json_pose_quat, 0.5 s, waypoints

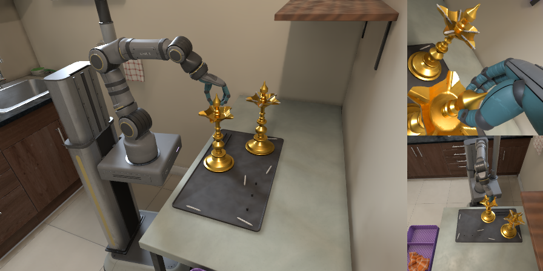R 392 -3 277, 0 0 -100, 98 19 1, 23, tips 12 21 104, 20 58 105, 5 57 104. Base. Camera 543 -799 660, -21 81 -54, 98 21 -6
{"arm": {"position": [0.392, -0.003, 0.277], "rotation": [0.001, 0.637, 0.771, 0.003], "gripper": 0.023, "thumb": [0.012, 0.021, 0.104], "index": [0.020, 0.058, 0.105], "middle": [0.005, 0.057, 0.104]}, "base": [0.000, 0.000, 0.000]}

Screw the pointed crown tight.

{"arm": {"position": [0.392, -0.002, 0.278], "rotation": [0.000, 0.872, 0.490, 0.002], "gripper": 0.009, "thumb": [0.015, 0.031, 0.102], "index": [0.019, 0.053, 0.104], "middle": [0.005, 0.055, 0.103]}}
